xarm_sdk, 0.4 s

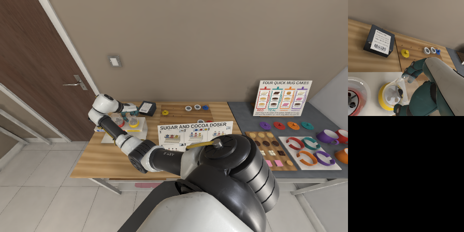R 576 -262 214, 1 0 -100, 10 -100 0, 52, tips 14 13 124, 24 80 125, 6 80 125, -10 41 57, -22 41 51. Base. Head -49 47. Camera 46 -62 757, 45 -51 -73, -75 -66 0
arm.set_servo_cartesian([576.3, -261.9, 213.9, 180.0, -0.4, 5.5])
arm.set_gripper_position(459)
arm.move_thumb(14.0, 12.7, 124.3)
arm.move_index(24.3, 79.5, 125.4)
arm.move_middle(6.3, 79.7, 125.2)
arm.move_ring(-10.1, 41.5, 56.5)
arm.move_little(-21.8, 41.4, 51.1)
base.move(0.0, 0.0, 0.0)
head.move(-48.9, 46.8)

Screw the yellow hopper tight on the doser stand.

arm.set_servo_cartesian([574.8, -263.2, 214.1, 180.4, 0.2, 43.8])
arm.set_gripper_position(573)
arm.move_thumb(15.0, 6.4, 124.3)
arm.move_index(24.4, 86.5, 125.3)
arm.move_middle(6.6, 86.4, 125.3)
arm.move_ring(-9.3, 40.6, 61.3)
arm.move_little(-21.9, 40.6, 53.9)
base.move(-0.1, -0.1, 0.0)
